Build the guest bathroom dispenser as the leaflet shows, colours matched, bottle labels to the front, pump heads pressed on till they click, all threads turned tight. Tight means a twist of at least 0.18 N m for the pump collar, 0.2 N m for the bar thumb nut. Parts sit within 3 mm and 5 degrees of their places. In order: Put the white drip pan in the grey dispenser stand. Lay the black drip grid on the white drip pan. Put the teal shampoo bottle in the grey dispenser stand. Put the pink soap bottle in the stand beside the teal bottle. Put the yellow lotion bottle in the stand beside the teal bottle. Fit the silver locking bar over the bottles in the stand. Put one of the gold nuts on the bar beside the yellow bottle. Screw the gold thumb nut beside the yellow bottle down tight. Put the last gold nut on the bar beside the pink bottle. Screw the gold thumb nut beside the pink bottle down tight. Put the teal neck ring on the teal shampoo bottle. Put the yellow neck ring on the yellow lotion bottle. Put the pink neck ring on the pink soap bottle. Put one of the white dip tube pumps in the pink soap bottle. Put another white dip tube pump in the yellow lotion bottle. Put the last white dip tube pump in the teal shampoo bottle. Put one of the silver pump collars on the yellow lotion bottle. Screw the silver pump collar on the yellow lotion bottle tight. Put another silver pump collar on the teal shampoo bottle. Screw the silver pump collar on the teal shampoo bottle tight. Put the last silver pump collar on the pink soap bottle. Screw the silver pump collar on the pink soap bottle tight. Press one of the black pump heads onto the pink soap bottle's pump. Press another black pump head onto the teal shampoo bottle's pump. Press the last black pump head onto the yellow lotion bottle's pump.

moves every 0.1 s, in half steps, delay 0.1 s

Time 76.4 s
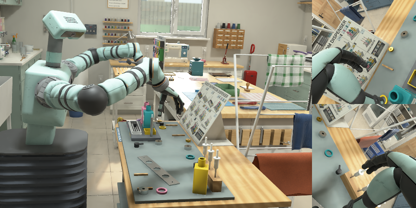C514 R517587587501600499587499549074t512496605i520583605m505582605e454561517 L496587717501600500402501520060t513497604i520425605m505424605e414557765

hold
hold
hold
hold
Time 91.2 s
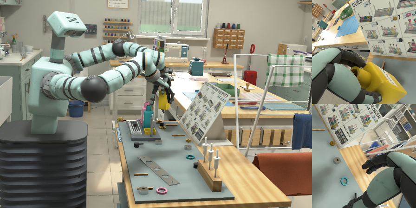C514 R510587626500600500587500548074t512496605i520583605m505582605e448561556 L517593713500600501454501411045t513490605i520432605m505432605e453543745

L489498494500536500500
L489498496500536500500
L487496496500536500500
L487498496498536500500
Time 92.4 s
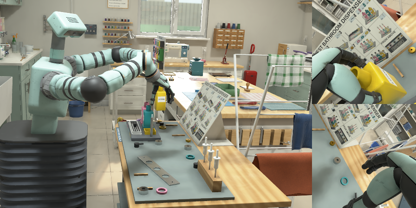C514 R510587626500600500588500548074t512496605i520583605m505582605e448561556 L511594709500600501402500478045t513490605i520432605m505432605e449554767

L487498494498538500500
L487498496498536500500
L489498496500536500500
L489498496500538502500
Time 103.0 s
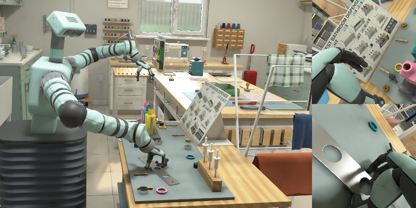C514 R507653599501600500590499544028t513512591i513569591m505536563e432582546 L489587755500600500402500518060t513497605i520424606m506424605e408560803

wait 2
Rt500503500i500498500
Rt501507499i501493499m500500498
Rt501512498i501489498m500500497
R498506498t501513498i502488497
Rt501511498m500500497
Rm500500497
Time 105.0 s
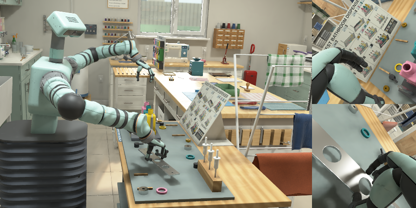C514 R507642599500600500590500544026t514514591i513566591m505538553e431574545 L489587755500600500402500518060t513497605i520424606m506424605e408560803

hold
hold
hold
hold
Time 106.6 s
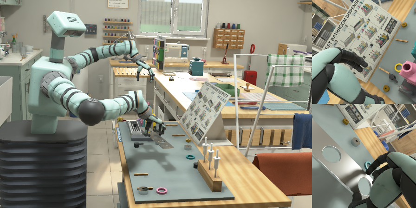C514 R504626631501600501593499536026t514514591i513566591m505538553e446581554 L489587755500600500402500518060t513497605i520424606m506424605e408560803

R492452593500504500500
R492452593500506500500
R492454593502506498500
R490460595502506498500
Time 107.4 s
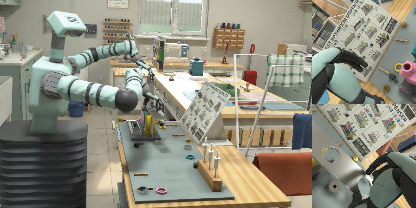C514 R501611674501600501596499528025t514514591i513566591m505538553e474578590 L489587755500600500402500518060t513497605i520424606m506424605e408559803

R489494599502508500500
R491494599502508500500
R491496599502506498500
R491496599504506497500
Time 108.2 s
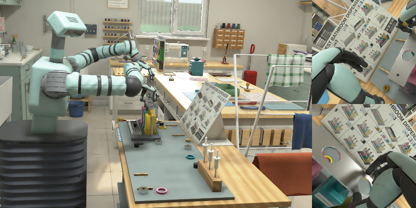C514 R497610718501600501598499517026t514514591i513566591m505538553e476573636 L489587755500600500402500518060t513497605i520424606m506424605e408559803

R498520514
R500514500
hold
hold
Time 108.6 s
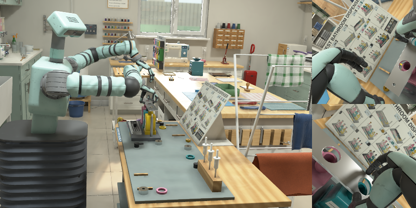C514 R496614722501600502599498517026t514514591i513566591m505538553e474575642 L489587755500600500402500518060t513497605i520424606m506424605e408559803

hold
hold
hold
R499496494
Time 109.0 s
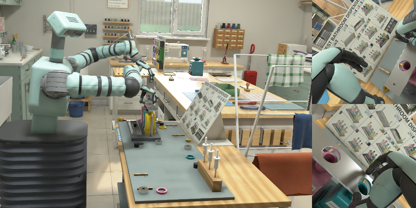C514 R496614722501600502599498517026t514514591i513566591m505538553e474575642 L489587755500600500402500518060t513497605i520424606m506424605e408559803

hold
hold
hold
R495496495503500504500
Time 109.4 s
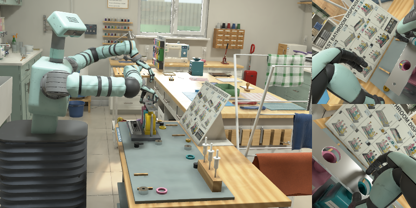C514 R497614722501600502599498517026t514514591i513566591m505538553e474575641 L489587755500600500402500518060t513497605i520424606m506424605e408559803

R493498493503500508500
R495500495t499512496
R497502496
R497504496
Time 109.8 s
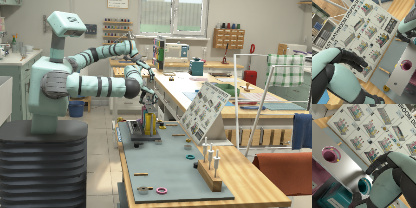C514 R496615721498600504599501517026t513514591i513566592m505538553e474576640 L489587755500600500402500518060t513497605i520424606m506424605e408559803

R497504496
R498506498
R500510498
R502514498
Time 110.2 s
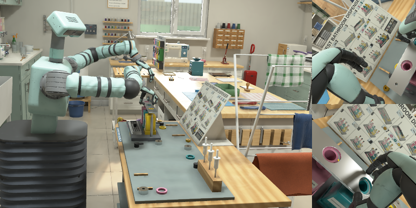C514 R496615721499600504599501517025t513515590i513567591m505538553e474577640 L488587755500600500402500518060t513497605i520424606m506424605e408560803

R500516498
R498516498
R498514498t501510498
R496514499
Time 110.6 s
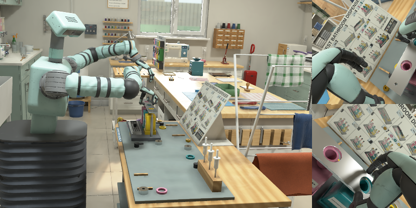C514 R496616721499600504599500517025t513515590i513568591m505538553e474577640 L488587755500600500402500518060t513497605i520424606m506424605e408560803

hold
R498514498
R500514498
R502514498
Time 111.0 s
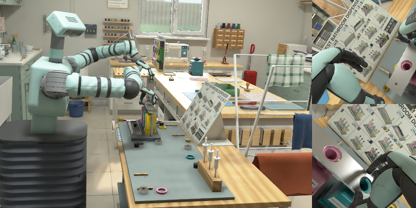C514 R496616721499600504599500517025t513515590i513568590m505538553e474577640 L488587755500600500402500518060t513497605i520424606m506424605e408560803

R502514498500500502500
hold
R500514498
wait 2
R497512496500500500500
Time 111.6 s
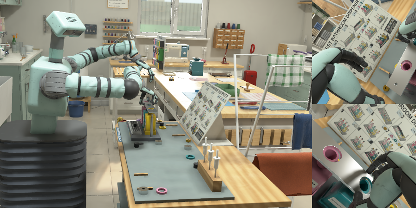C514 R496616721499600504599501517025t513515590i513568590m505538553e474577640 L488587755500600500402500518060t513497605i520424606m506424605e408560803

R495510497502502498500
R498512498502502498500
R500514498
R499516496
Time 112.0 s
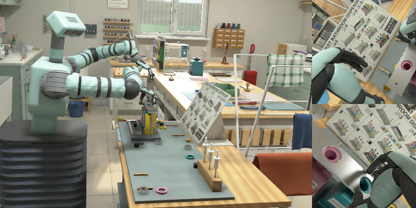C514 R496616721501600505599498517025t513515590i513568590m505538553e474577640 L488587755500600500402500518060t513497605i520424606m506424605e408560803

R498518498
R496518499
R496504499
hold
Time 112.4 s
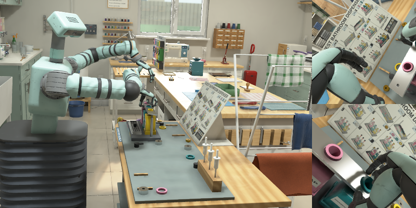C514 R496619721500600505599499517025t513515590i513567592m505538553e474579640 L489587756500600500402500518060t513497605i520424606m506424605e408560803

R493492495
R495494497
R500496498
R502498498
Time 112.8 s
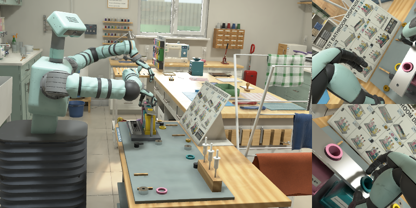C514 R495618721500600505599499516025t514515590i513567592m505538553e474578640 L488587755500600500402500518060t513497605i520424606m506424605e408559803

R502498498
hold
hold
R495496497
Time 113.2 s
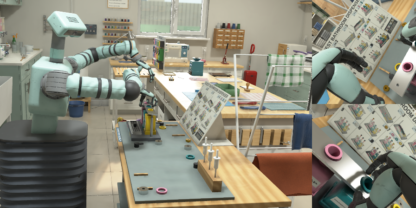C514 R496619721500600505599499516025t513515590i513567592m505538553e474579640 L489587755500600500402500518060t513497605i520424606m506424605e408559803

hold
R497496496
hold
R497496496500500498500
R497498496503500491500
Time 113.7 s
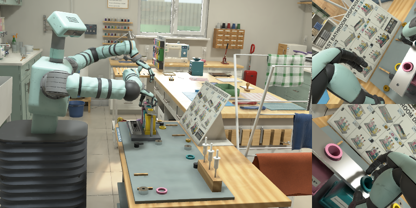C514 R495619721500600505599499516025t513515590i513567592m505538553e474579640 L489587755500600500402500518060t513497605i520424606m506424605e408559803

R497498496503498483500
R497500496505498481500
R499500496505498481500
R499500496
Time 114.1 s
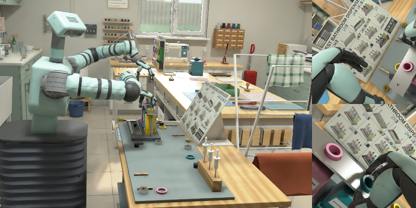C514 R496619721512599508598487517025t514515590i513567592m505538553e475580639 L489587755500600500402500518060t513497605i520424606m506424605e408559803

R497500496
R496500499
hold
R495496497
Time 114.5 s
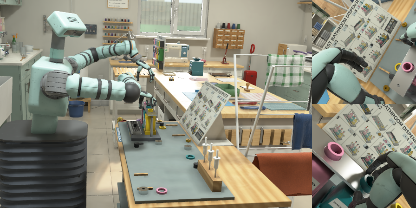C514 R496620721515599508597484518025t514515590i513567592m505538553e474580638 L489587755500600500402500518060t513497605i520424606m506424605e408559803

hold
hold
R500496498
hold
R500496498
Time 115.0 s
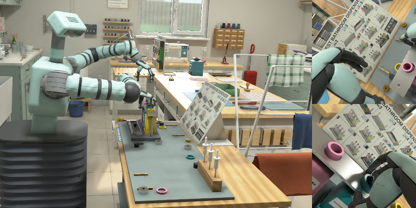C514 R496620721515599508597484518025t514515590i513567592m505538553e474580638 L489587755500600500402500518060t513497605i520424606m506424605e408559803

hold
R497496496
R495500497
R497504496
hold
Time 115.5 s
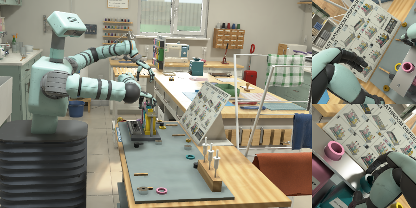C514 R496620721515599508597484518025t514515590i513567592m505538553e474581638 L489587755500600500402500518060t513497605i520424606m506424605e408559803

hold
hold
Rt500507499i502490497
Rt500503500i501497499
R497500496502500500500t500499500i500501500
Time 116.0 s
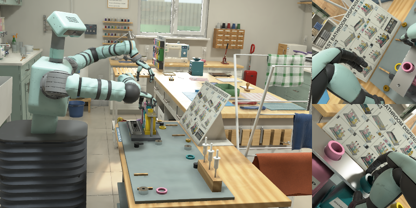C514 R496620721515598508597484518025t514515590i513567592m505538553e474581638 L489587755500600500402500518060t513497605i520424606m506424605e408560803

Rt500499500
R498500498500500500500t499498500i499502500
Rt499497500i499503501
Rt500494503i500506505m500500502
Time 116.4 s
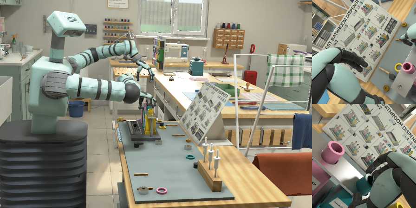C514 R496620721516598509597483518027t513513590i513568592m505538553e474581638 L489587755500600500402500518060t513497605i520424606m506424605e408560803

Rt500491507i500507506
Rm500499507
Ri500502502
R499498496t500498502m500500510
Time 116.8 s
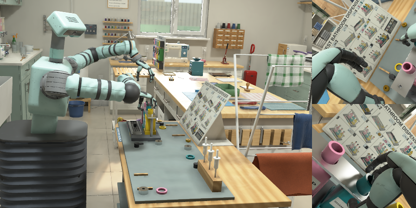C514 R496620721516598509597483518039t513505597i513576598m505537556e474581638 L489587755500600500402500518060t513497605i520424606m506424605e408560803

R499478496m500501509
R499458496t500499500
R497454496m500500501
R495460497m500500497
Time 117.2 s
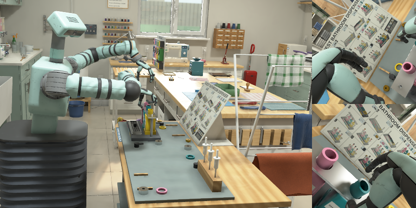C514 R496615721515598509597483518041t513503598i513576598m505537566e475579638 L489587755500600500402500518060t513497605i520424606m506424605e408560803

R496476499
hold
hold
hold
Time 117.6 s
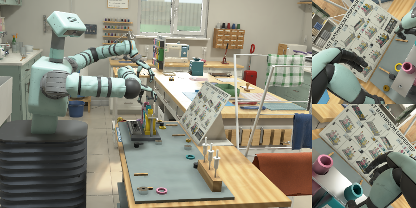C514 R496611721515598509597483518041t513503597i513576598m505537563e475576638 L489587755500600500402500518060t513497605i520424606m506424605e408559803

R499496496t500500501i500500501
Rt500497503i502504504m500500509
Rt502492506i504509506m499511528
Rt502489505i505511505m499537540
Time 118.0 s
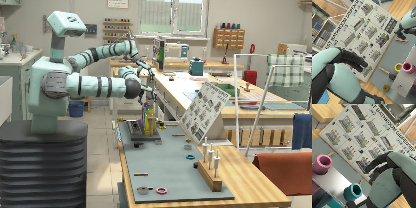C514 R496611721515598509597483518044t513501599i513579601m505536568e475576638 L489587755500600500402500518060t513497605i520424606m506424605e408559803

Rt502490503i505508502m500549532
Rt499495501i504504500m501542515
Rt498497500m501523502
Rm501509500
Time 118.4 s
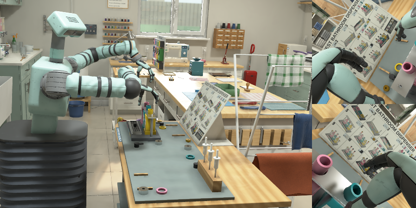C514 R496611721515598509597483518081t514490603i519589604m505586605e475576638 L489587755500600500402500518060t513497605i520424606m506424605e408559803

hold
R503490493498500500500t499505501i500490501m500493500
R510476488498498500500t500511501i500485501m500488500
R528474477498492502500t500516501i500485501m500489500
